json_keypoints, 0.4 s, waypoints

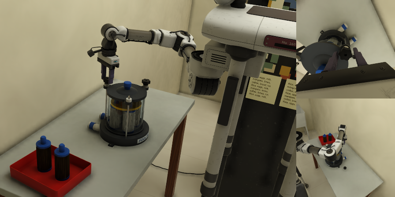R 702 -58 261, 1 -1 -100, 90 -44 2, 48. Base. Camera -6 1224 880, 32 -84 -43, -91 -40 9
{"arm": {"points": [700.0, -56.6, 381.0, 671.5, -42.6, 260.4, 732.0, -72.6, 261.5]}, "base": [0.0, 0.0, 0.000]}

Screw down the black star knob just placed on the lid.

{"arm": {"points": [700.0, -57.0, 380.8, 671.7, -74.3, 260.6, 730.8, -41.6, 261.0]}, "base": [-0.2, -0.3, 0.000]}
